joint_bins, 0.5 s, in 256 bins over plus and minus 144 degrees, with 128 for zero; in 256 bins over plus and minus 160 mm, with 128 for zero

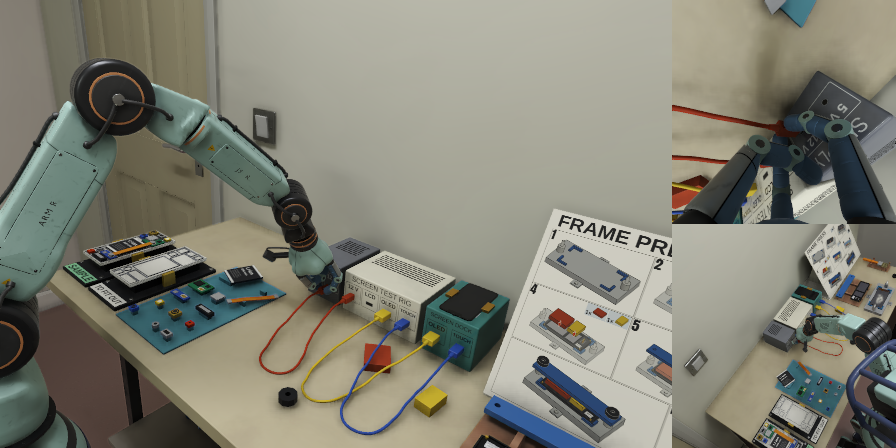R joints 14 17 105 22 26 -35, 545 -100 48, 43 3 -90, 90 7 43, 20, tips 0 28 99, 13 1 141, -12 1 142. Torso joints 246. Base. Camera -98 -731 565, 68 64 -37, 70 -71 6

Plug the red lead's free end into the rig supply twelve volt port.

127 130 125 127 129 130 9 128 128 128 128 128 128 128 128 128 128 128 128 128
